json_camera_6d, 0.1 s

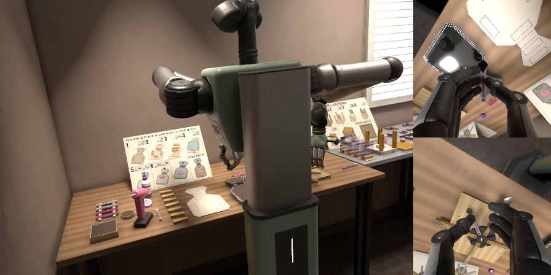R 535 122 1397, 10 96 25, -64 25 -73, 25, tips 0 -22 145, 23 20 147, 0 20 146, -23 20 147. L 114 126 1348, 10 96 24, -85 -5 53, 4, tips 0 13 144, 23 -11 146, 0 -8 146, -23 -6 147. Base. Camera 605, -10 -96 -25
{"right": {"position": [0.535, 0.122, 1.397], "rotation": [0.762, 0.085, -0.642, -0.640, 0.251, -0.727], "gripper": 0.025, "thumb": [0.000, -0.022, 0.145], "index": [0.023, 0.020, 0.147], "middle": [0.000, 0.020, 0.146], "ring": [-0.023, 0.020, 0.147]}, "left": {"position": [0.114, 0.126, 1.348], "rotation": [-0.519, 0.259, -0.814, -0.849, -0.047, 0.526], "gripper": 0.004, "thumb": [0.000, 0.013, 0.144], "index": [0.023, -0.011, 0.146], "middle": [0.000, -0.008, 0.146], "ring": [-0.023, -0.006, 0.147]}, "base": [0.000, 0.000, 0.000]}

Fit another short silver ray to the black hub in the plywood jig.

{"right": {"position": [0.534, 0.122, 1.397], "rotation": [0.762, 0.084, -0.642, -0.639, 0.251, -0.727], "gripper": 0.024, "thumb": [0.000, -0.022, 0.145], "index": [0.023, 0.020, 0.147], "middle": [0.000, 0.020, 0.146], "ring": [-0.023, 0.020, 0.147]}, "left": {"position": [0.129, 0.156, 1.355], "rotation": [-0.475, 0.258, -0.841, -0.875, -0.033, 0.484], "gripper": 0.000, "thumb": [0.000, -0.011, 0.131], "index": [0.023, 0.001, 0.141], "middle": [0.000, 0.004, 0.141], "ring": [-0.023, 0.007, 0.140]}, "base": [0.000, 0.000, 0.000]}
